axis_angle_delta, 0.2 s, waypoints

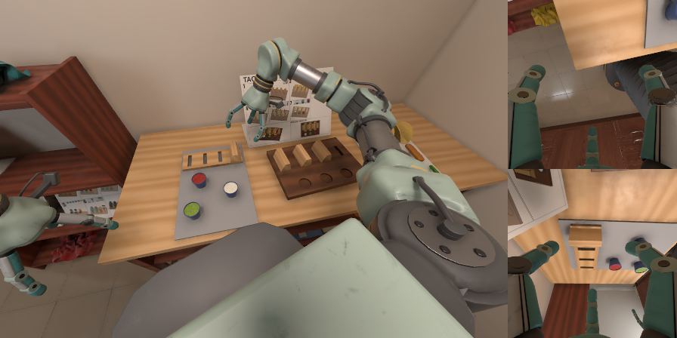R 559 -258 169, 10 36 -93, -71 68 19, 109, tips 0 -63 147, 53 31 147, -54 31 146. L 381 261 168, 0 0 -100, 0 -100 0, 142, tips 0 82 147, 71 -41 147, -71 -41 147. Base. Head -29 50. Camera 93 -37 554, 56 -31 -77, -48 -88 0

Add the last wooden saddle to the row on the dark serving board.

right position: 2.8 5.0 -0.9; rotation: -0.23 -0.34 -0.91 1.1; thumb: 0.0 0.0 0.0; index: 0.0 0.0 0.0; middle: 0.0 0.0 0.0
left position: 0.0 0.0 0.0
base: 0.0 0.0 0.0
